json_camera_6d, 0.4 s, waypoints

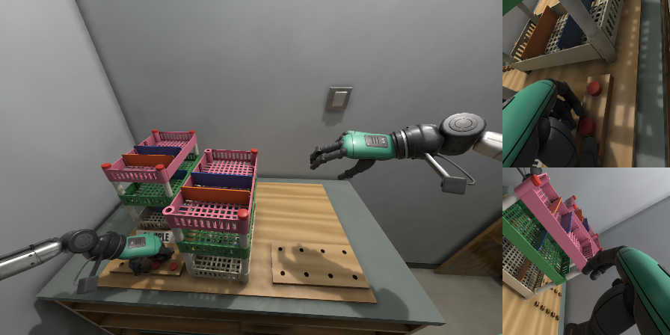R 200 6 432, -35 47 81, -91 -39 -16, 70, tips 15 4 124, 23 89 125, 6 89 125, -10 41 66, -21 39 59. L -292 304 517, -1 83 55, -85 29 -44, 18, tips 17 -24 106, 17 -70 107, 7 -44 74, -10 -40 66, -21 -39 60. Base. Camera 1442, 0 -83 -56
{"right": {"position": [0.200, 0.006, 0.432], "rotation": [-0.236, 0.794, -0.560, -0.908, -0.386, -0.164], "gripper": 0.070, "thumb": [0.015, 0.004, 0.124], "index": [0.023, 0.089, 0.125], "middle": [0.006, 0.089, 0.125], "ring": [-0.010, 0.041, 0.066], "little": [-0.021, 0.039, 0.059]}, "left": {"position": [-0.292, 0.304, 0.517], "rotation": [0.530, 0.473, -0.704, -0.848, 0.289, -0.445], "gripper": 0.018, "thumb": [0.017, -0.024, 0.106], "index": [0.017, -0.070, 0.107], "middle": [0.007, -0.044, 0.074], "ring": [-0.010, -0.040, 0.066], "little": [-0.021, -0.039, 0.060]}, "base": [0.000, 0.000, 0.000]}

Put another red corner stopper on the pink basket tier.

{"right": {"position": [0.200, 0.006, 0.431], "rotation": [-0.236, 0.794, -0.560, -0.908, -0.386, -0.164], "gripper": 0.070, "thumb": [0.015, 0.004, 0.124], "index": [0.023, 0.089, 0.125], "middle": [0.006, 0.089, 0.125], "ring": [-0.010, 0.040, 0.066], "little": [-0.021, 0.039, 0.059]}, "left": {"position": [-0.292, 0.305, 0.518], "rotation": [0.530, 0.475, -0.703, -0.848, 0.289, -0.444], "gripper": 0.012, "thumb": [0.017, -0.029, 0.106], "index": [0.017, -0.066, 0.108], "middle": [0.007, -0.044, 0.074], "ring": [-0.010, -0.040, 0.066], "little": [-0.021, -0.039, 0.060]}, "base": [0.000, 0.000, 0.000]}
